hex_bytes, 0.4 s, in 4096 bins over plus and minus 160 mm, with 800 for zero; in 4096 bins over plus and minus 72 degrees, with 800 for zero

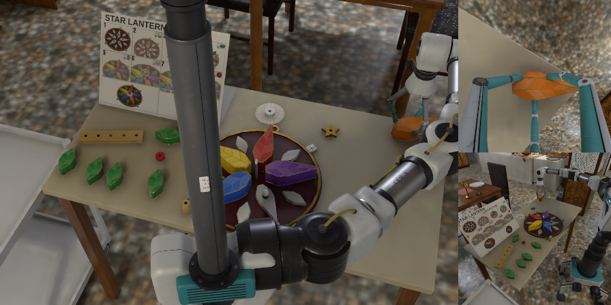R 494 1258 1108, 0 100 0, 96 0 -29, 63, tips 0 -36 199, 32 18 199, -35 20 199. Base. Camera 1304, -3 78 63, 100 4 0

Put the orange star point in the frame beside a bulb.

5BF5D262E8007FF929B928008008007FB80D80A800800800800800800
